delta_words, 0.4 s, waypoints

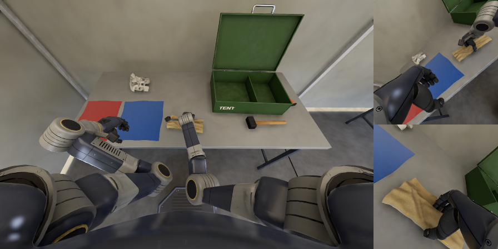R -7 704 458, 0 100 1, 9 -1 100, 53, tips 17 1 124, 21 70 125, 4 69 125, -13 68 122, -27 77 109. L -283 488 261, 0 100 0, -15 0 -99, 43, tips 15 -18 124, 21 -76 125, 4 -76 125, -13 -77 121, -28 -79 110. Base. Head 0 57. Camera 724, 0 84 54, 100 0 0

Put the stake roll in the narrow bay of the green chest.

R up 10 away 1 tipaway 0 close 15t500526499i500489498m501494499r500496499l500499500 L right 0 open 1t500499500i500500500m500500500l500501500 E501500
